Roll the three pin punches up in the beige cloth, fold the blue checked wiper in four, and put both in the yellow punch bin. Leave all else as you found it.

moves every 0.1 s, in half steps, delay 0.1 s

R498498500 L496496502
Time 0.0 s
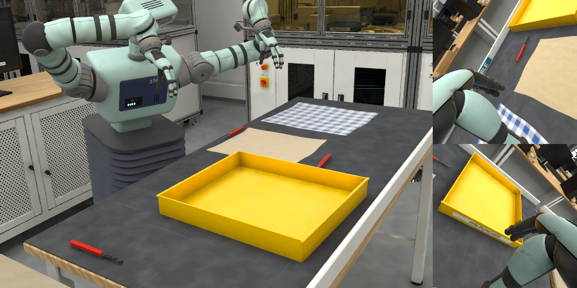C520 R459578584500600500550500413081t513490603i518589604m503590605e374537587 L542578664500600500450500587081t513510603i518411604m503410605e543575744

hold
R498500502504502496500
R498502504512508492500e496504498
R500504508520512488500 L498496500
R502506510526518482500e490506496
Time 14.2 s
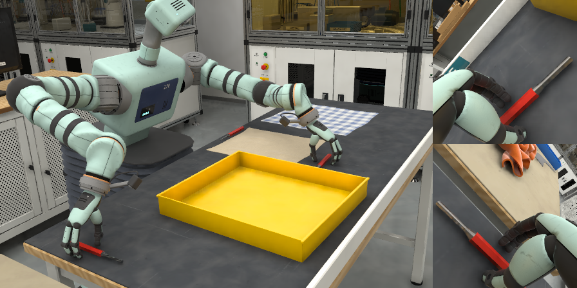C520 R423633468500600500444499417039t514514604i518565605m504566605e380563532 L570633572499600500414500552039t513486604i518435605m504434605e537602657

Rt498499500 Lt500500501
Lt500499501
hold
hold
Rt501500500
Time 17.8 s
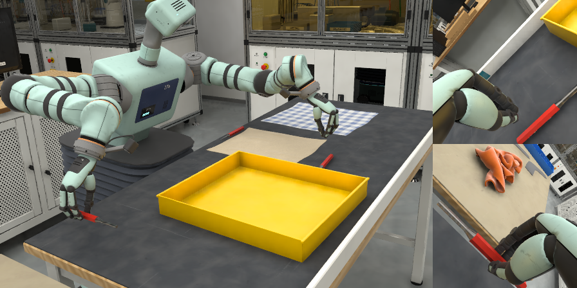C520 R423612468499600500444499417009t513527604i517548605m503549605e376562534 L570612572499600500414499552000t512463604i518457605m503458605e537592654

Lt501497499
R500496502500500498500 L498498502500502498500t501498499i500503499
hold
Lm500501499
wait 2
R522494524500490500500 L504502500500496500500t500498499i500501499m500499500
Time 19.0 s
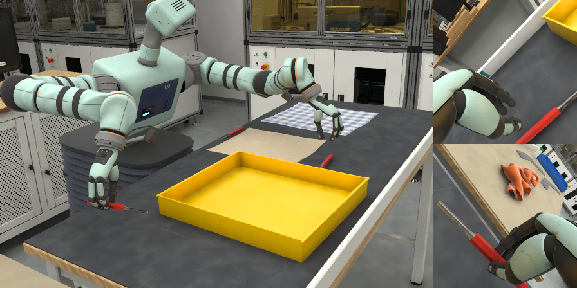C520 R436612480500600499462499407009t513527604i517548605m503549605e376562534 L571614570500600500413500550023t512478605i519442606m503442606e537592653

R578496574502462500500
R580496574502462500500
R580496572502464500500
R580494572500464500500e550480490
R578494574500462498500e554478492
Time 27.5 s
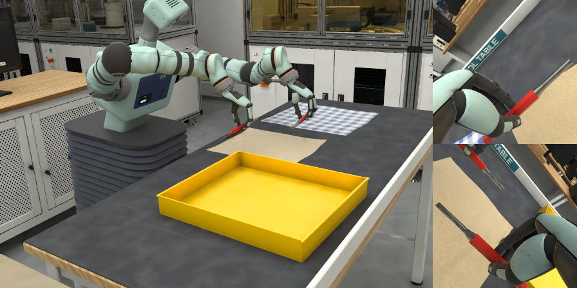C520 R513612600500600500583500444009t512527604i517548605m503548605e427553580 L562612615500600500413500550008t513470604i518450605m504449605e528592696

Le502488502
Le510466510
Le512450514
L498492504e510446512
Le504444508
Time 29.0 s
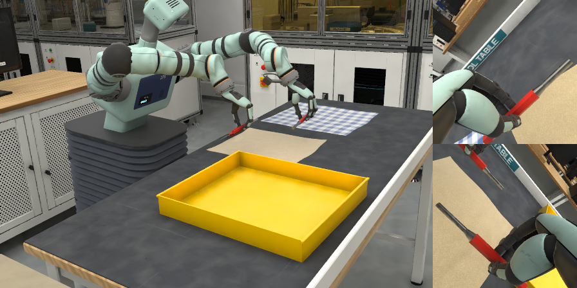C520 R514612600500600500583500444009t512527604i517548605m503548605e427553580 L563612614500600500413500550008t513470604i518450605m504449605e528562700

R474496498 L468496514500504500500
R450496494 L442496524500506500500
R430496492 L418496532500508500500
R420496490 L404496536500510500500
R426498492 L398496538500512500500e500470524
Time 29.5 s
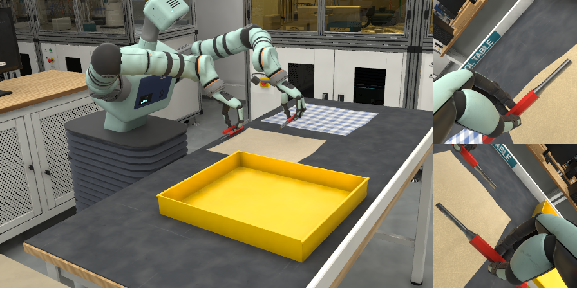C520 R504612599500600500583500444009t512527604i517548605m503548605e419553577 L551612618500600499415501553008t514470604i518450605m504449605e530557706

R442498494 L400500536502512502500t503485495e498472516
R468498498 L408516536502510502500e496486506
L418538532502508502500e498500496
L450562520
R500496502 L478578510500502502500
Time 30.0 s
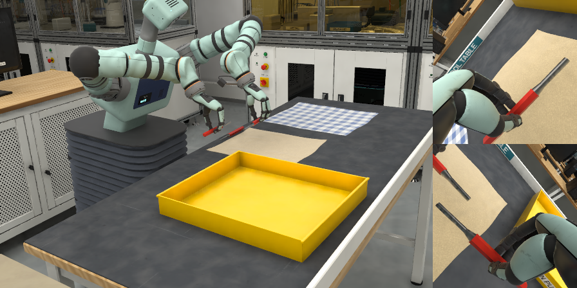C520 R492613597500600500583500444009t512527604i517548605m503548605e407553575 L526617627501600500421501561008t515470604i518450605m504450605e529551711

L492566504500502502500
L498542502
L498520504t500485494
hold
hold
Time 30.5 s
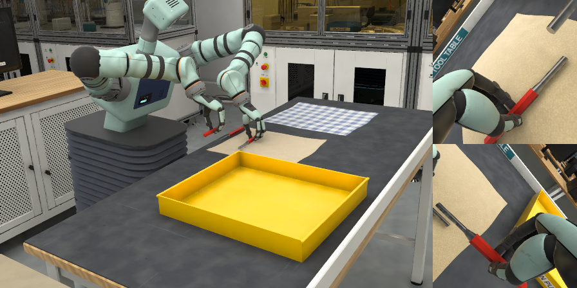C520 R492613597500600500583500444009t512527604i517548605m503548605e407553575 L523632628500600500422500562008t515470604i518450605m504450605e531559708

hold
hold
L500496502
R498496502
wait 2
Lt500488496i499508497m500504498
L500494502t500496499i500503499m500501499
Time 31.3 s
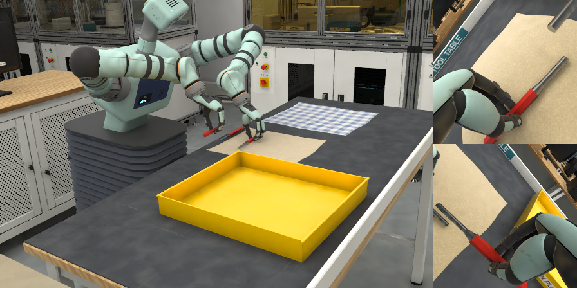C520 R492613597500600500583500444009t512527604i517548605m503548605e407553575 L523632628500600500422500562008t515470604i518450605m504450605e531559708

L500492502t500501500i500499500m500499500
L498488502t500501500m500499500
L498480502t500502500i500498500m500498500
L498470502t500503500i500497500m500497500
L498448502t499509500i500491500m500491500
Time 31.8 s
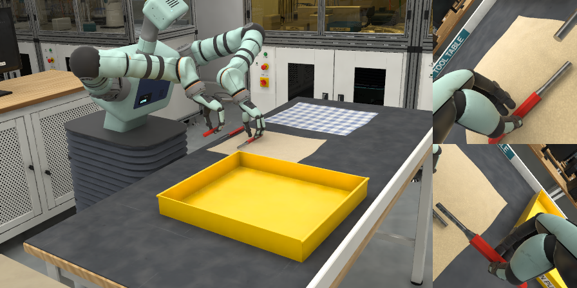C520 R492613597500600500583500444009t512527604i517548605m503548605e407553575 L523629628500600500422500562011t514472605i519448605m504449604e531557708

L496428508m500492501
R498496502 L482428528500498500500
R502496504 L464442552500496500500t499503500
R524496506 L452466572500494500500i499499500
R548496508 L446490580502494500500
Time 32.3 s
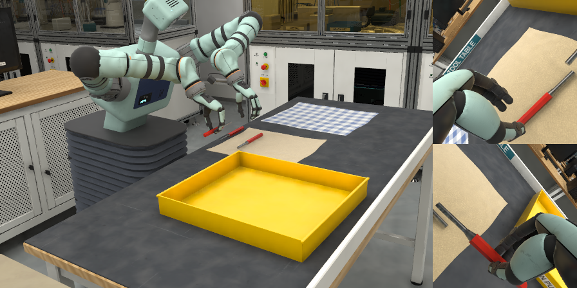C520 R493613597500600500583500444009t512527604i517548605m503548605e407553575 L518613636500600499421501561028t513481605i518440605m504440605e529547715

R568496510 L452500572502494500500
R580496510 L462502558
R572496510 L476500536
R556496510 L490498514502498502500
R530496506
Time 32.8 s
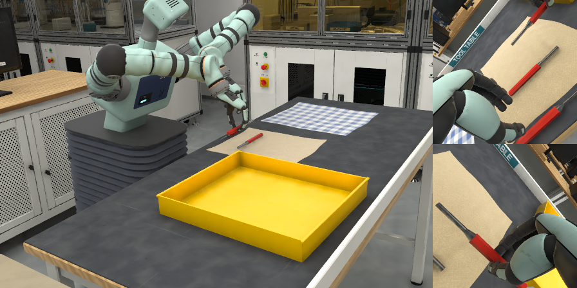C520 R511613599499600501583501444009t512527604i517548605m503548605e424554579 L508614650500600499419501558029t513481605i518440605m504440605e527540722

L498498500
hold
hold
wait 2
Rt502516495i500490496m501495498 L500498502
hold
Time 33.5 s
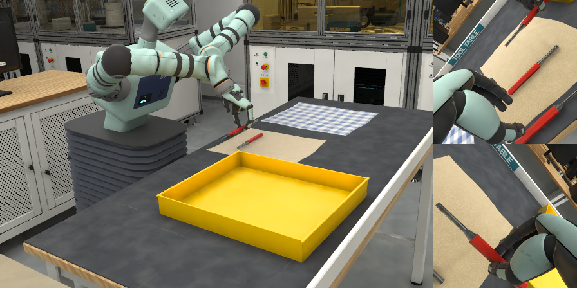C520 R514613599500600500583500444009t512527604i517548605m503548605e427554580 L508614650500600500418500558029t513481605i518440605m504440605e527540721

hold
L498522502e502510486
L496550502e506526472
L496566502500498498500
L498570502
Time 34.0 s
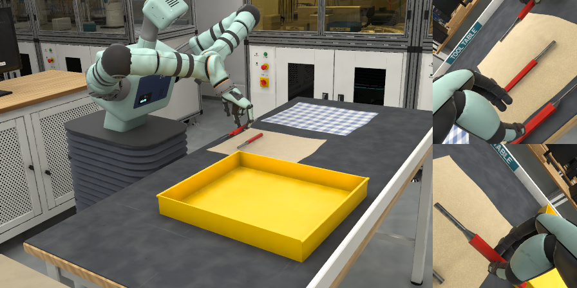C520 R513613599500600500583500444009t512527604i518547605m503548605e427554580 L508619650500600500418500558029t513481605i518440605m504440605e528542719

L500552502
L498532504
L498514504
hold
hold
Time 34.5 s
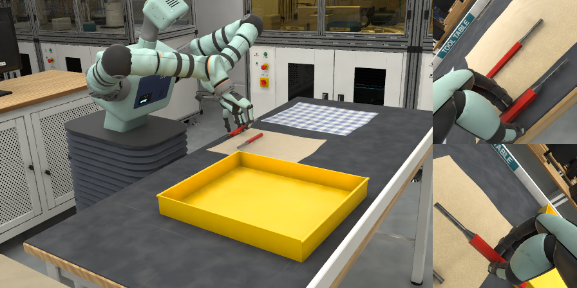C520 R514613599500600500583500444009t512527604i518547605m503548605e427554580 L508632650501600500418500557029t513481605i518440605m504440605e530550713

hold
R500496502 Lt500494500i500504500m500505500
hold
Li500504500m500505500
Lt500495500i500504500m500505500
Lt500496500i500504500m500505500
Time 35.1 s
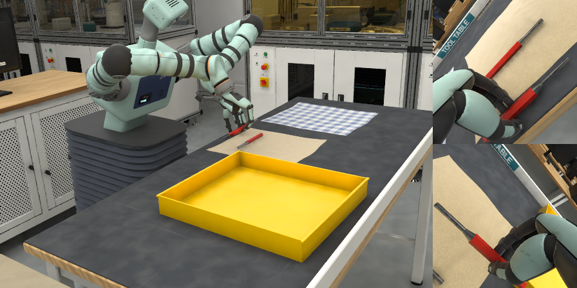C520 R514613599500600500583500444009t512527604i518547605m503548605e427554580 L508632650501600500418500557019t513476605i517444605m504445606e530550713

L498498502t500496500i500504501m500506500
Lt500495500i500504501m500506500
Lt500500499i500505500m500501500
Lt500500499i500507499
Lt500498499i500505499m500502498
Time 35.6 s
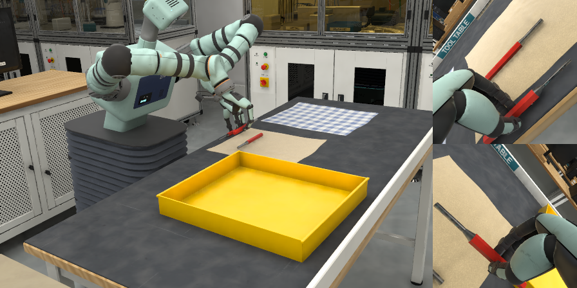C520 R514613599500600500583500444009t512527604i518547605m503548605e427554580 L508632650501600500418500557012t513473605i518449606m504449606e530550713

Rt503516495i499489496 Lt500490498i500504498m500505498
Lt501483495i500507497m500506498
Lt502479493i499510496m500507498
Lt502481493
L498488502m500507497
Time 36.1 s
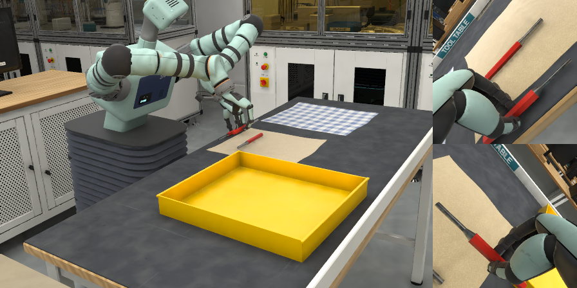C520 R514613599500600500583500444009t513527604i518548605m503548605e427554580 L508632650501600500418500557009t513472605i518451605m504451606e530550713

L498472502t502482494
L498450500i500511496
L498428502
L498420502
L498428502
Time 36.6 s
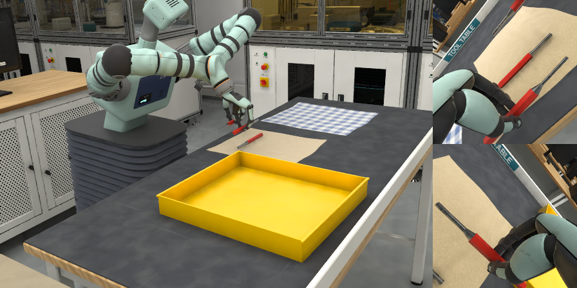C520 R514613599500600500583500444009t513527604i518548605m503548605e427554580 L508621650500600500418500557008t513472605i518451605m503451606e528544717

L498450500
L500476500
hold
hold
hold
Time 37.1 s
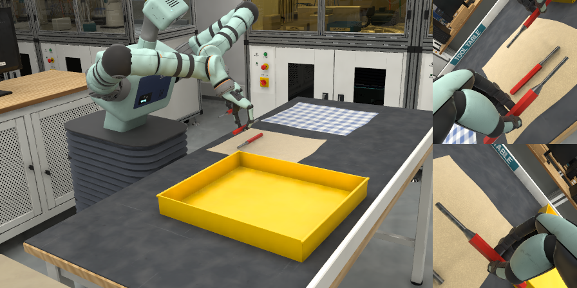C520 R514613599500600500583500444009t513527604i518548605m503548605e427554580 L508613650500600500418500557008t513472605i518451606m503451606e526538721

R486494486 L512496474500504500500
R474496470 L526500444500506500500
R472498462 L536514426500508500500
R474496466 L536532424498508500500
R484496480 L526560450498506500500
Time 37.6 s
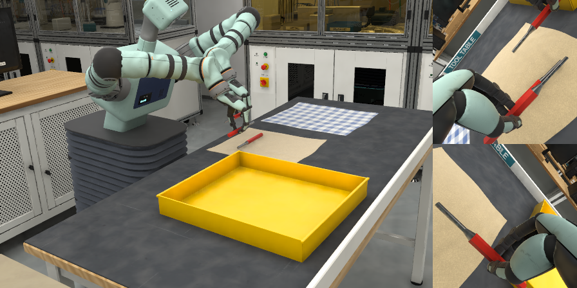C520 R509613593500600500583500444009t513527604i518548605m503548605e422555577 L515615637500600501421499561008t513472605i518451606m503451606e527543716

L512580482t500483494
L502568498
L498546502
L498522502
hold
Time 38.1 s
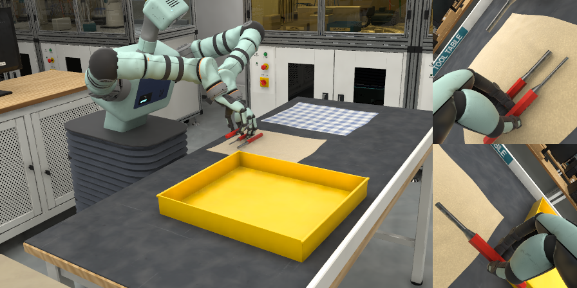C520 R508613591500600500583500444009t513527604i518548605m503548605e419555576 L517632633500600500422500562008t513472605i518451605m503451606e530555708

hold
Lm500508496
Lt500487496i500508497m500506497
Lt500495499i500503499m500502499
L498494502t500501500i500499500m500499500
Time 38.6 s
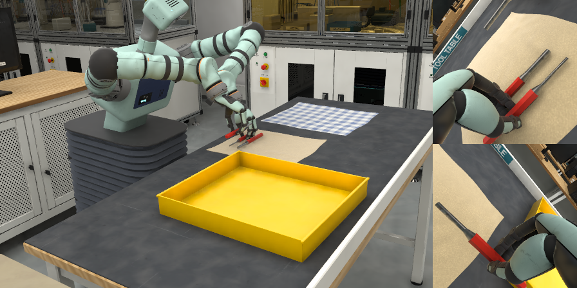C520 R508613591500600500583500444009t513527604i518548605m503548605e419555576 L517632633500600500422500562009t513472605i518451605m503451606e530556708

L498490502i500498500m500498500
L498488504t500501500i500498500m500498500
L498482504t500502500i500497500m500497500
L500470502t500505500i500495500m500494500
L500448502t500510500i500490500m500490500
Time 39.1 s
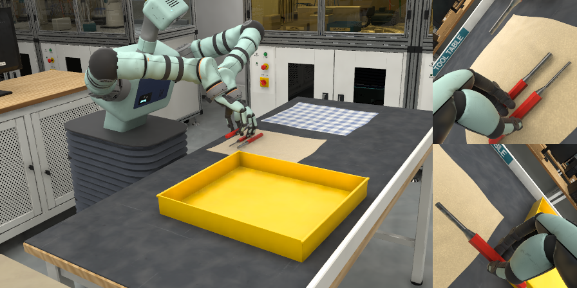C520 R508613591500600500583500444009t513527604i518548605m503548605e419555576 L517629633500600500422500562014t513474605i518447606m503448606e530555709

R502496506 L500430506t500514500i500486500m500486500
R516494528e532492514 L510428528500498498500t500517500i500483500m501484500
R534494552 L522438554t500517499i500483499m501483499
R548496574 L532462576498498498500
R556500584 L536486588498496498500i500494500
